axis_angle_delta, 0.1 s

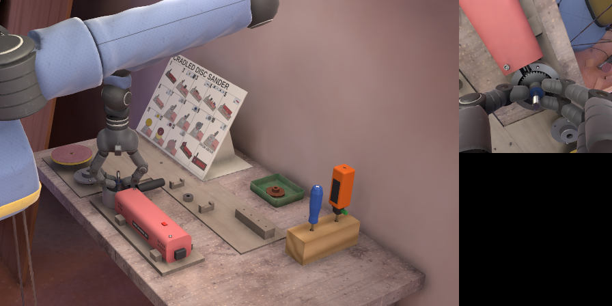R 508 21 67, 0 0 -100, -77 64 0, 17, tips 0 -21 159, 15 19 160, -15 18 160. Base. Camera -508 -1361 1026, 65 62 -45, 71 -71 5

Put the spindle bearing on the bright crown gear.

position: -0.1 0.0 0.0; rotation: 0.49 -0.78 0.39 0.1; gripper: 1.9; thumb: 0.0 -0.2 0.0; index: 0.0 0.2 0.0; middle: 0.0 0.2 0.0
base: 0.0 0.0 0.0
